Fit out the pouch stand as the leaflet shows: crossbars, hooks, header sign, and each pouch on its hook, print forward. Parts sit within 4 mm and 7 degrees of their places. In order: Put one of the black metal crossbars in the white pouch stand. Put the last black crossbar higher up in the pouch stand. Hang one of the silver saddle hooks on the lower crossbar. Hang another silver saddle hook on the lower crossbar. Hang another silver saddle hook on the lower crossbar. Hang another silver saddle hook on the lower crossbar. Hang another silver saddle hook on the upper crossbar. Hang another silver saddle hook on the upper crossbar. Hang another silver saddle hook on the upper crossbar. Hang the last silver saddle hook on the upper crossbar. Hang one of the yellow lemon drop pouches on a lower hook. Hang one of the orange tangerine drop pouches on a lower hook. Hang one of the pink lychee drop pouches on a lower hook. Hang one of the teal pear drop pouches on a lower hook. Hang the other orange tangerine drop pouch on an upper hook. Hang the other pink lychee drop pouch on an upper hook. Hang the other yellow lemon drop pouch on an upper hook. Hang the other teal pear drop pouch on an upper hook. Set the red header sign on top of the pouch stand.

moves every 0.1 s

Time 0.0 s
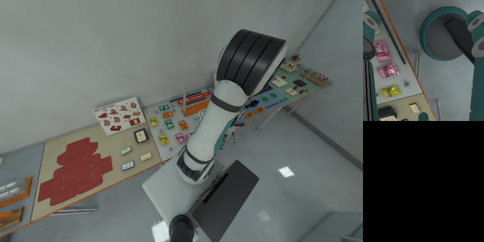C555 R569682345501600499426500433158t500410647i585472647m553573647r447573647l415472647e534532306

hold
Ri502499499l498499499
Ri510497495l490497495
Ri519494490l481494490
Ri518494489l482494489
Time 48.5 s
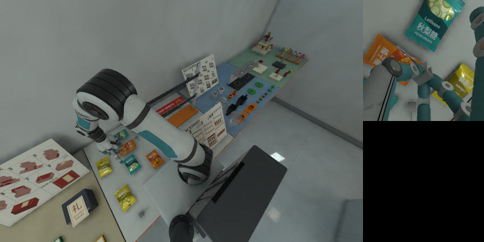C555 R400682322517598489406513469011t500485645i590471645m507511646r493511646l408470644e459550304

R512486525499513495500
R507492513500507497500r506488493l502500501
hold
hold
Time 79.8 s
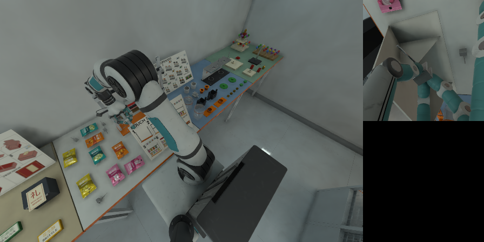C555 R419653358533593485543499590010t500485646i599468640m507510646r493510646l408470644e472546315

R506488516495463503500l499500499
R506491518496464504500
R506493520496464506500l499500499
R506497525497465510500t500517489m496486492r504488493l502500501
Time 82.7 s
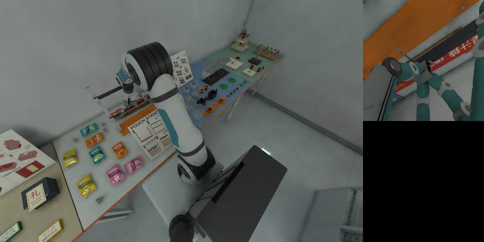C555 R413660402481596520436472572012t500484646i599468640m508510647r491511647l409470645e481545324

R498501503t500508496
R499503502
R500505501
R501505500
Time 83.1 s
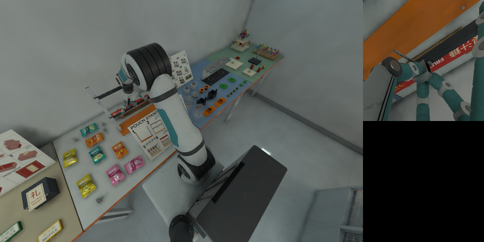C555 R413662403481596520436472572013t500485646i599468640m509511647r491511647l409470645e480546325

R501505500
R501505500
R501505500
R501505500m499493497r501495497
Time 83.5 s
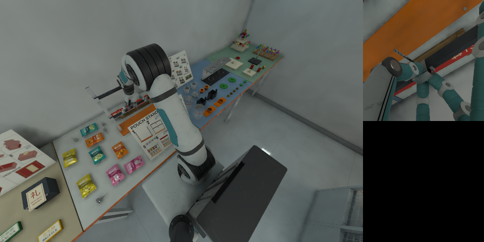C555 R413664402481596520436472572013t500485646i599468640m509511647r491511647l409470645e480546326

R501505500
hold
hold
hold
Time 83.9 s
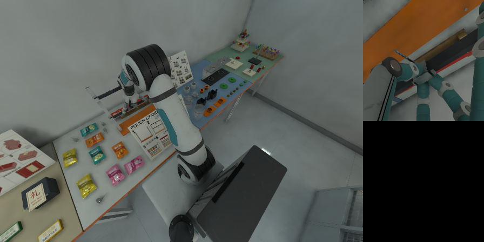C555 R413665402481596520436472572013t500485646i599468640m509511648r491512647l409470645e479547326

R501499500
hold
hold
hold
Rt500505498m499494497r501496498
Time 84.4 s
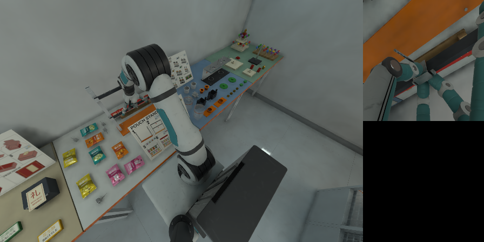C555 R413665402481596520436472572013t500485646i599468640m509511648r491512647l409470645e480547326

Rt500502499m500498499r500498499
Rt500499500m500501500r499500500
Rm501501500r499501500
Rt500499500
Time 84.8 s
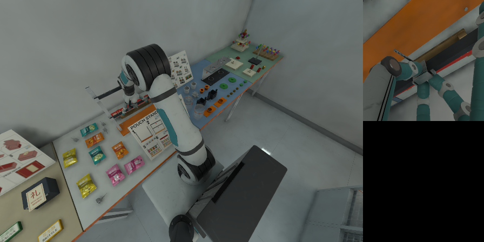C555 R413665402480596521436472571016t500483646i599468640m509512648r490513647l409470645e480547326

Rm501501500r499501500
Rt500497500m502502500r498502500
Rt500496500m503503500r498503500
Rt500496500m502502500
Rt500496500
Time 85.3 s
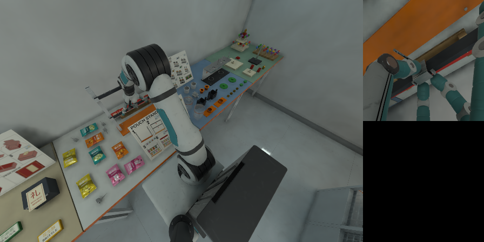C555 R413665402480596521436471571023t500480646i599468640m511515648r488515647l409470645e480546326

hold
R503495498
R505490496
R512483491498499500500t500500501i503499498m501501500r499501500l495498497
